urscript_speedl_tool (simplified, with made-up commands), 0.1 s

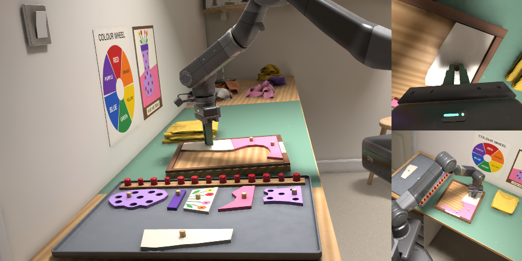R 5 378 1439, 0 100 0, -28 0 96, 11. Base. Camera 420, -2 23 97, 99 10 0

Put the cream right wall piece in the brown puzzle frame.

speedl(in_tool([-0.005, 0.022, 0.000, 0.00, 0.00, 0.00]), a=5)
rq_move(239)
set_base([0.000, 0.000, 0.00])
